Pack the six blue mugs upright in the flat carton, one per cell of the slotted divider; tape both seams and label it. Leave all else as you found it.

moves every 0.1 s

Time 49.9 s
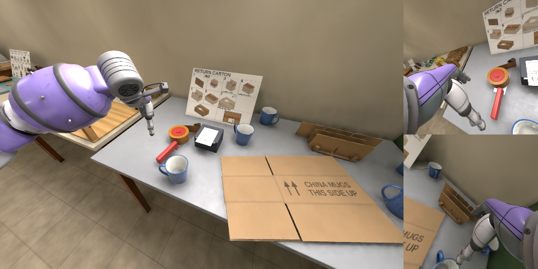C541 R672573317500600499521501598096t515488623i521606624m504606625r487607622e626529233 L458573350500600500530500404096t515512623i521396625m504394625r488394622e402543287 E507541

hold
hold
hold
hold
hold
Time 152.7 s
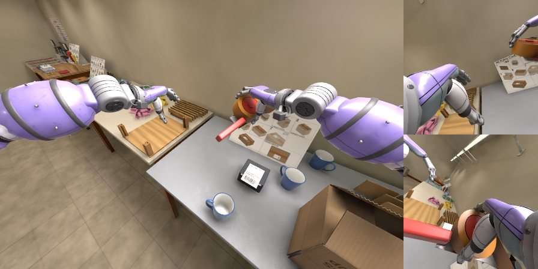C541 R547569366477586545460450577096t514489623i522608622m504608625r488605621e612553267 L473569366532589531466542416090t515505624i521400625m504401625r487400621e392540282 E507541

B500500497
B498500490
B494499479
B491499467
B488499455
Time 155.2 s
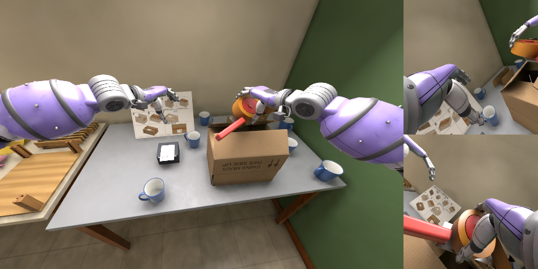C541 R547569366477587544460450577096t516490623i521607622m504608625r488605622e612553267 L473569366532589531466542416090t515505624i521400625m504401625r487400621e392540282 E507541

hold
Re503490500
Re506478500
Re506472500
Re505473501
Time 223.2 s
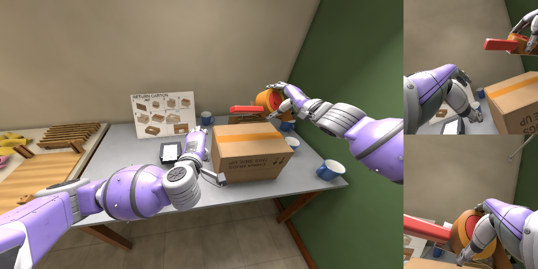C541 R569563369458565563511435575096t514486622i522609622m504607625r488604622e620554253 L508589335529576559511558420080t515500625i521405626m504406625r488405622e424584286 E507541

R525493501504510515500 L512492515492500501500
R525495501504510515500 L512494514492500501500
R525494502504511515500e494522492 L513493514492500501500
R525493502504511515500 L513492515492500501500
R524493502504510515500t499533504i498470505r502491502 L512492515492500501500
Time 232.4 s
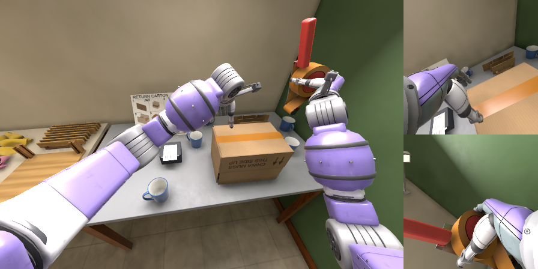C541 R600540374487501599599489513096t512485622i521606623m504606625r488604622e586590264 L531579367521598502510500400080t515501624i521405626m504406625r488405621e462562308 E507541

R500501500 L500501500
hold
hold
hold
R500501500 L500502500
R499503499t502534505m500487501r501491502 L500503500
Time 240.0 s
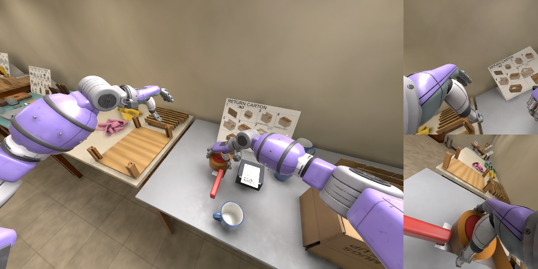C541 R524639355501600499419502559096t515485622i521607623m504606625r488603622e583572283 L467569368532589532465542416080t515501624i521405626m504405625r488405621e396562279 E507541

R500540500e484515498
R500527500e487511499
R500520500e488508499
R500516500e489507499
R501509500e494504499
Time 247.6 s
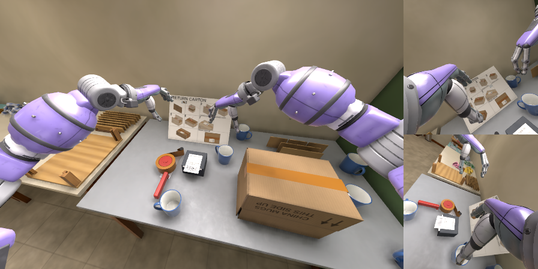C541 R524579355501600499419501559096t515488623i521602625m504607625r488607621e593545288 L467569368532589532465542416080t515501624i521405626m504405625r488405621e396562279 E507541

B496472483
B496475485
B497479487
B498484489
B498488492
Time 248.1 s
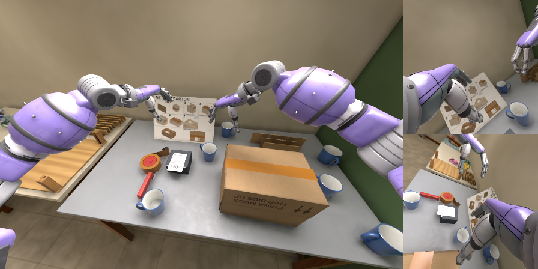C541 R524579355501600499419501559096t515488623i521602626m504607625r488607621e592545289 L467569368532589532465542416080t515501624i521405626m504405625r488405621e396561279 E507541

B499492495
hold
hold
hold
hold
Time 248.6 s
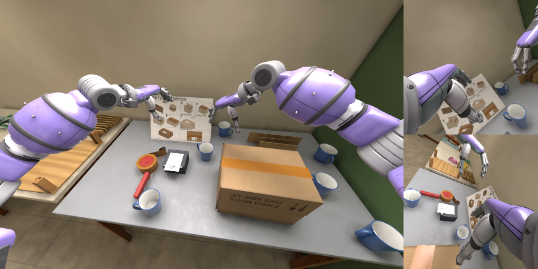C541 R524579354501600499419501559096t515488623i521602626m504607625r488607621e593544288 L467569368532589532465542416080t515501624i521405626m504405625r488405621e396561279 E507541

hold
hold
Le497493500
Le491481499
Le489473499
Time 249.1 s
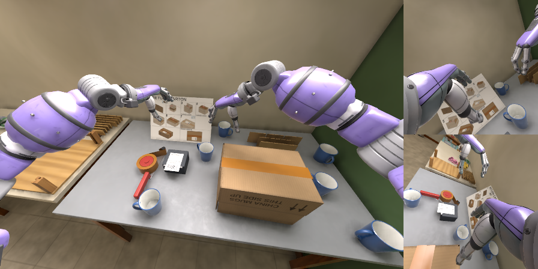C541 R524579355501600499419501559096t515488623i521602626m504607625r488607621e593544288 L467569368532589532465542416080t515501624i521405626m504405625r488405621e395558279 E507541

Le490472499
Le492473499
Le494476500
Le495477500
Le496479500
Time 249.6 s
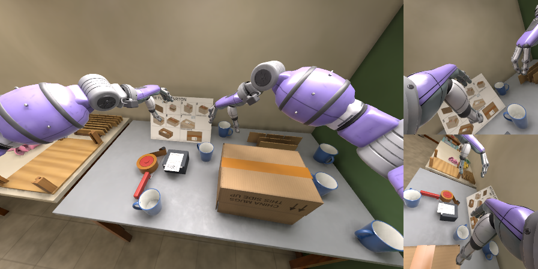C541 R524579354501600499419502559096t515488623i521602626m504607625r488607621e593545288 L467569368532589532465542416080t515501624i521405626m504405625r488405621e391544279 E507541

Le497479500
Le499481501
Le499481500
Le500481501
Le501482501
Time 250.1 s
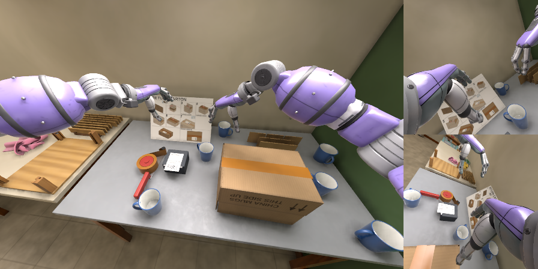C541 R524579355501600499419501559096t515488623i521602626m504607625r488607621e593544288 L467569368532589532465542416080t515501624i521405626m504405625r488405621e390534279 E507541

Le501482501
Le502480501
Le503481502
Le503480501
Le504480502
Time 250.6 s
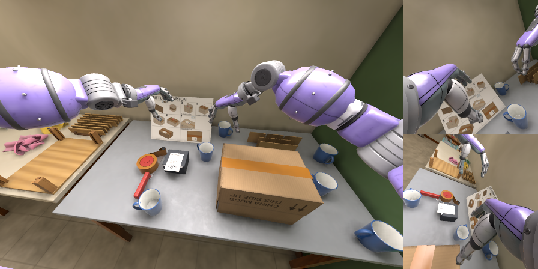C541 R524579355501600499419501559096t515488623i521602626m504607625r488607621e593544288 L467569368532589532465542416080t515501624i521405626m504405625r488405621e391524280 E507541

Le505479502
Le506479502
Le507480502
Le507481502
Le507483502
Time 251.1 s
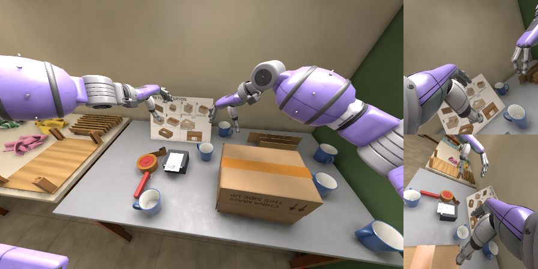C541 R524579355501600499419501559096t515488623i521602626m504607625r488607621e593544288 L467568368532589532465542416080t515501624i521405626m504405625r488405621e394513281 E507541

hold
hold
hold
hold
hold
Re498506500
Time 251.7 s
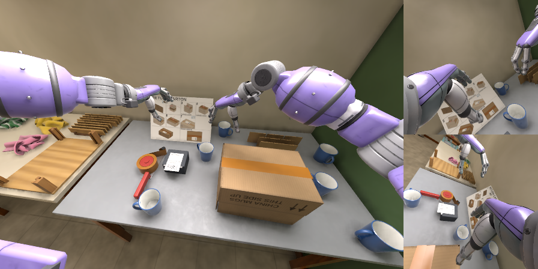C541 R524579355501600499419501559096t515488623i521602626m504607625r488607621e593544288 L467569368532589532465542416080t515501624i521405626m504405625r488405621e395511281 E507541

Re494517500
Re490525501
Re487527501 Le502497501
Re485527500
Re482525500
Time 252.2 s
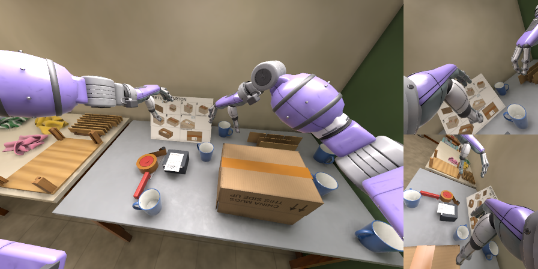C541 R524579354501600499419501559096t515488623i521602626m504607625r488607621e587556288 L467568368532589532465542416080t515501624i521405626m504405625r488405621e395510281 E507541

Re480524500
Re479523501
Re482518501
hold
hold
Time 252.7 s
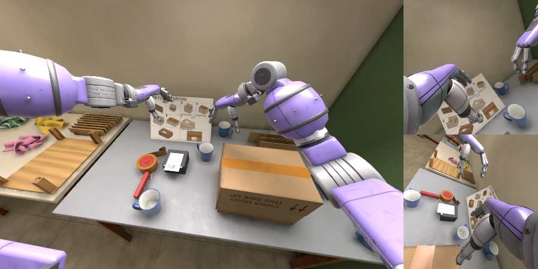C541 R524579354501600499419501559096t515488623i521602626m504607625r488607621e579566288 L467569368532589532465542416080t515501624i521405626m504405625r488405621e395510281 E507541

hold
hold
R503501499501501501500i500502499m500499500r500499500 L502501499i500498499r500501500
R518503493504505504500t500506501i500497500m500493500r500493500 L509506494502500497500i500500499r500503500
R535506486507509507500t500511501i500491499m500488500r500488500 L515510488503500495500t501491501i500503501m500502500
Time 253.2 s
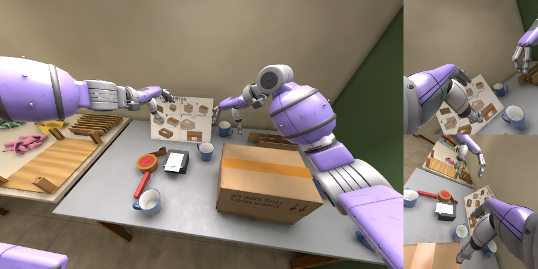C541 R529580353497600503422496563093t515492624i520597627m504602625r488602621e582568286 L470571366534588533466544417080t515501624i521405625m504406625r488407621e395513281 E507541

R545507482509512509500t500508501i501493499m500487500r500488500 L517512485504499494500t500498500i500503500
R545506481509512510500t500506500m500494500r500494500 L518511485505499494500t500494501i500505501
R544508482509512510500t500505500m500497500r500497500 L517512485505499493500t500486500i500509500m500504500
R543508483509512510500i500499500 L517512486505500493500t500501500i500499500m500501500
R543508482508512510500t500510501i499494500m500496500e522517447 L518513486504500494500t500496500i500502500m500503500
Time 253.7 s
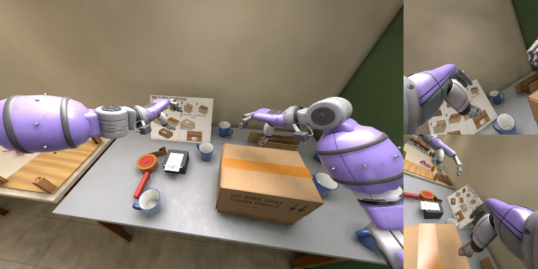C541 R553583344482596523441471576075t515502624i521591625m504592625r488593621e601581260 L479576358543580540473555421066t515491625i521411626m504409625r488408621e391530280 E507541

R544508482508512510500t500501500i499500500m500499500e518515446 L519513485504500494500t500510499i500496499m500499500
R543508483509512509500i500502500e513512447 L519511485505500493500t500506499
R542509483509512509500e509511447 L518513485504500493500
R543508482509512509500t500498500e503510448 L518512486504499494500
R542509482508511509500e497510452 L519513486504499494500i500499500
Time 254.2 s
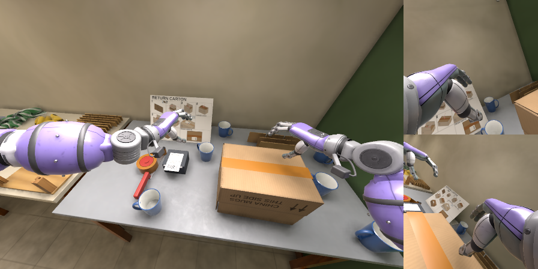C541 R575587335473586543466450579074t515502624i521592625m504592625r488593621e607588232 L489582351552572547481563425074t515498624i521409625m504408625r488408621e393540283 E507541

R544509482509512510500 L519513485505500493500
R543510483509512510500 L519513485505500493500
R543509483509512509500 L519513485504500494500
R542509483508512509500 L519512486504500494500
R542509483508512510500 L519513486504499494500
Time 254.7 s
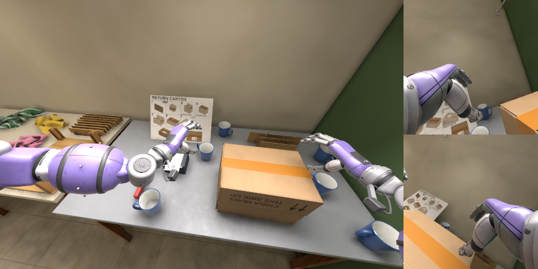C541 R598591326471572563493433574075t515502625i521592625m504592625r488593621e600593211 L500589343559561552489571430074t515498624i521408625m504408625r488408621e398552287 E507541

R543510483509513510500 L519513486504499494500
R542509483509513509500 L519513485505500494500
R539512484509512509500 L518515486505500494500
R524523489509508506500 L516525490505499495500e520526504
R508536495508504503500 L514537494506500496500e523529503
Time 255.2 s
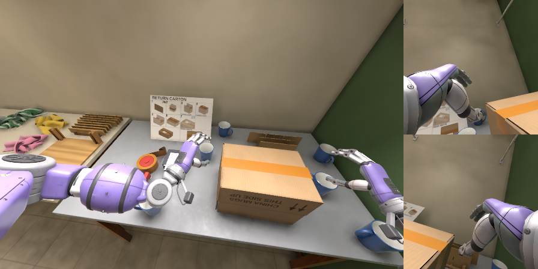C541 R616599319475556579517422560075t515502625i521592625m504592625r488593621e586602207 L510598337565549558497578437074t515498624i521408625m504408625r488408621e407565289 E507541

R496545500508502500500 L512546496508500498500e525532500
R490549502508500499500 L511550497508500499500e527533498
R488552502508500498500 L511552497508500499500e532533496
R489548502507500498500 L510547497507500499500e531530495
R493530501505500499500 L507530498505500499500
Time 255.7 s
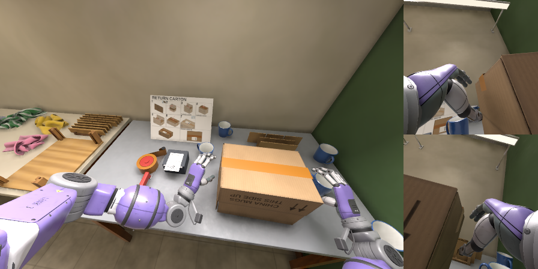C541 R612621319476545586516414549075t515502625i521592625m504592625r488593621e569609219 L515621335566539564499586448075t515498624i521408625m504408625r488408621e422582288 E507541

R497512500
hold
hold
hold
hold
L499500501
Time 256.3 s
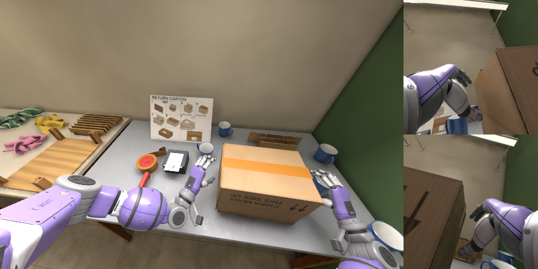C541 R611624319476544587516414548075t515502625i521592625m504592625r488593621e568610220 L515624335566538565500586449075t515498624i521408625m504408625r488408621e424584287 E507541

hold
hold
hold
R494500501 L507500499
R489499502 L513500498
R486500502 L516500497
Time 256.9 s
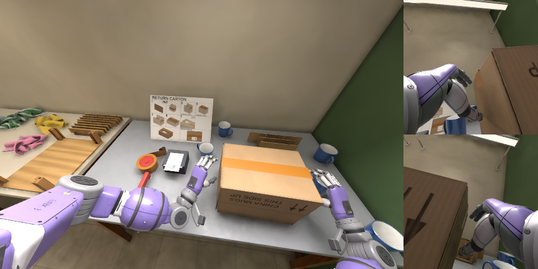C541 R609624320476544587516414548075t515502625i521592625m504592625r488593621e566610219 L518624335566538565500586450075t515498624i521408625m504408625r488408621e426585287 E507541

R488500502 L514500497
R492500502 L509500498
R495500501
Rt504499500 Lt505501500
Rt505499500 Lt506502501
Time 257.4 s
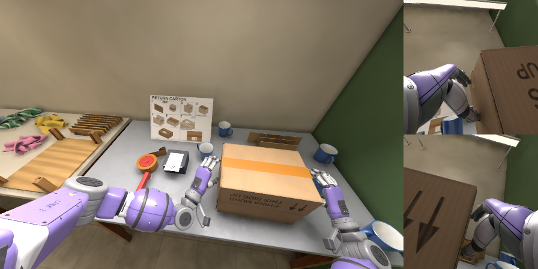C541 R606624320477544587516414548074t511502624i519592625m504592625r488593621e564610219 L521624334566538565500586450074t511497624i520408625m504408625r488408621e428586287 E507541

R497499502499499500500t506499500i503500500 L503499500499500500500t507502501
R498491506492499501500t507499500e512496487 L504490504492500501500t508502501i502501501
R498482509485499503500t508499500 L504481508485500502500
R498477511481499503500i503500500 L504477509481501502500t509502500e485477512
R497479511481499504500t508499500i503500500 L504479508480501502500t505499500i501501500m500501500e488476513
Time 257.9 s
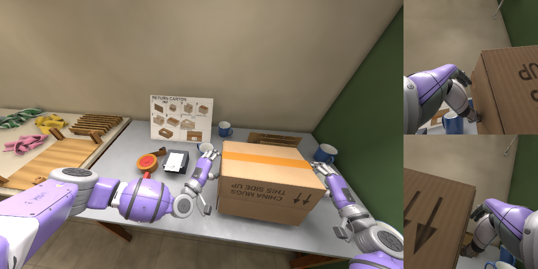C541 R607618323475561575518427566075t512502624i520591625m504592625r488593621e574607211 L521618338563554556497573432075t512499624i520410626m504408625r488408621e424580290 E507541

R497483511482499504500t508499500 L504482508481501502500t504492501i501504500m500503500e491478513
R496485511482499504500t509500501i503501501 L504485508481501502500t504485501i501508500m500504500e494478513
R496489511481499503500t509500501e539479507 L504488508480501502500t504486501i501507500
R496490512481499503500 L504489507480501502500t505492500i502504500m500501500
R496495512480499504500i503501500 L504494506480501503500t505499500i502501500m500499500
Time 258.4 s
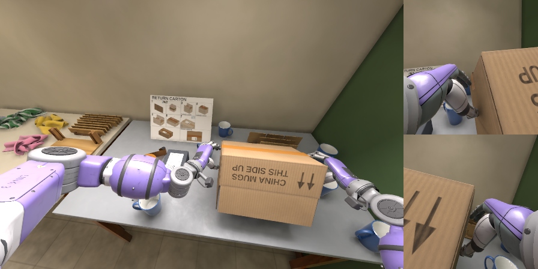C541 R606612328471581550521454586075t513501624i521591626m504592625r488593621e596596211 L521613342560573533495545411062t510489625i519411625m504412625r488408621e419568297 E507541

R497499511480500504500t510500500 L504498506481501503500t505503500i502500500m500498500
R497502510480500504500t507500500i502503499 L505500506481501502500t505505500i502500500m500498500
R497504510481500504500t503505501i500499500m500499500 L505503506481501502500t505506500i503499500m500498500e508476514
R496507510481500503500t502509500i500497500m500498500 L504506505480501502500
R497510509480500503500t503507500i500497500 L504509506480501503500t505506500i503498500
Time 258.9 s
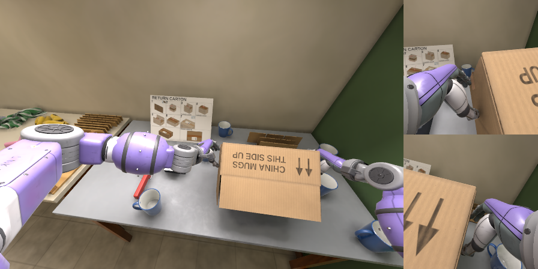C541 R606614331466591522523485596073t511504624i520592625m504591625r488593621e605589225 L521615345556582509494515401066t511491624i519411625m504410625r488408621e422556303 E507541

R497513508480500503500t504504500i501498500 L503513505480501503500m500499500
R497515508481499504500t504500500i502498500m500501500 L503515505481501502500
R497519508481499504500t504498500 L503518504480500502500t504504500
R497522507481499503500i502499500 L502521504480500502500e523483512
R497525506480500503500t504498500 L503523503481501502500i502498500e527485512
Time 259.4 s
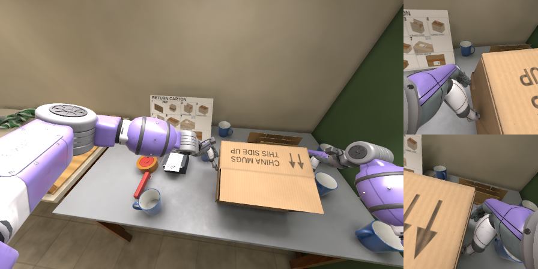C541 R606624334461591489522521595070t511506624i519591625m504591625r488593621e607584243 L520625346551583478494478403070t511494624i519410625m504409625r488408621e430548309 E507541

R497527506481500503500 L503525504481500502500
R498530505481500503500t504498501 L502527504481500502500
R500529504483499503500t504498501 L500526504483500502500
R509517501489499501500 L491517503490500501500
R518506498496500500500t503498500 L482506503
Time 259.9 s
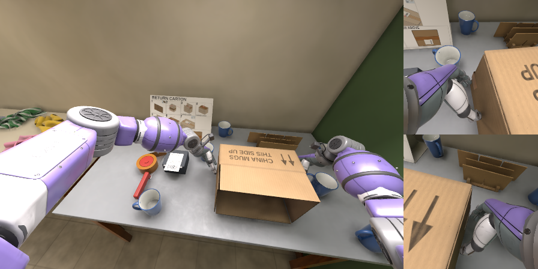C541 R608637334457582462520550584072t514504625i521591625m504591625r488593621e601579262 L518637347548575454495450414073t514496624i521409625m504409625r488408621e440551311 E507541

R516500497t501498500i500501500m500501500 L484500502t501502500
Rt501498500
R501500500
hold
R500500500501500500500 L500500501501500500500
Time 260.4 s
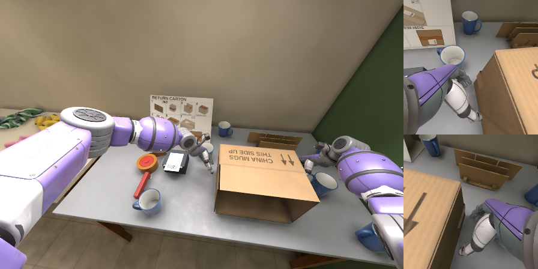C541 R611637334457582462520550584075t515502625i521592625m504592625r488593621e602577263 L515637348548575455495450413074t514498624i521409625m504409625r488408621e437551310 E507541

R500500498507500499500 L499500500507500499500
R500500497514500498500 L499500497514500499500
R500499496518500498500 L499499494518500498500e484501495
R500498496518500498500 L500499494517500497500
R499499496518500498500 L500500496518500497500
